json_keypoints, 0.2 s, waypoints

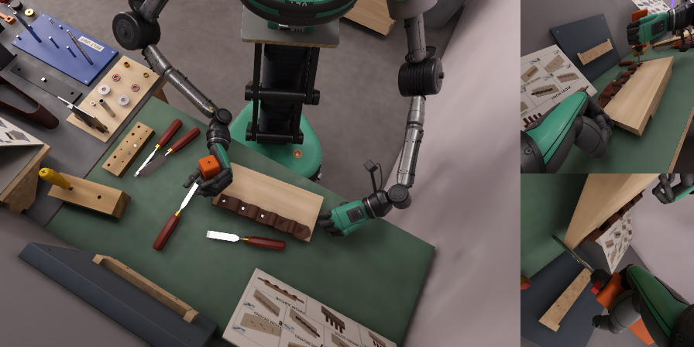R 516 -213 968, 80 -57 18, 59 81 -6, 13, tips 16 6 124, 20 41 114, 6 26 100, -10 29 98, -23 47 109. L 532 125 852, -3 -42 -91, -53 78 -34, 0, tips 21 -44 81, 18 -47 124, 6 -44 74, -10 -40 66, -22 -39 60. Base. Camera 718 -75 1732, -33 2 -94, -6 100 4
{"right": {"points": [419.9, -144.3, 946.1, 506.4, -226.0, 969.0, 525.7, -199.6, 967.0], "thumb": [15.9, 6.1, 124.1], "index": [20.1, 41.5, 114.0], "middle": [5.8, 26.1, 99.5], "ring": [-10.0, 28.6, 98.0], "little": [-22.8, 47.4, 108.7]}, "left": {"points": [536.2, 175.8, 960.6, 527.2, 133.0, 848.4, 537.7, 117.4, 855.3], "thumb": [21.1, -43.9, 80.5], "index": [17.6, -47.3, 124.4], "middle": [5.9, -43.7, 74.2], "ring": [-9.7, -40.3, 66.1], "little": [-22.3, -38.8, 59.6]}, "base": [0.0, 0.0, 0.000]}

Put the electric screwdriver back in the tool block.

{"right": {"points": [420.5, -145.2, 945.0, 510.5, -222.0, 967.5, 522.3, -205.9, 966.3], "thumb": [14.5, 6.4, 124.0], "index": [19.0, 32.9, 106.7], "middle": [4.8, 26.2, 95.2], "ring": [-6.0, 20.6, 85.0], "little": [-18.8, 38.4, 103.7]}, "left": {"points": [536.3, 175.2, 960.5, 527.2, 132.4, 848.3, 537.7, 116.9, 855.2], "thumb": [21.1, -44.1, 80.6], "index": [16.8, -47.9, 124.3], "middle": [5.8, -43.8, 74.3], "ring": [-9.5, -40.0, 66.3], "little": [-22.2, -39.0, 60.0]}, "base": [0.0, -0.1, 0.000]}
